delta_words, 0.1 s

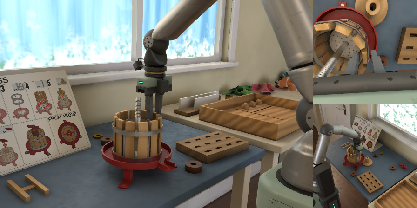R 0 267 968, 0 100 0, 70 0 71, 26. Base. Camera 434, 1 23 97, 100 -3 0

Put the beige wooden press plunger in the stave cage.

R up 2 tipaway 0 B500500500
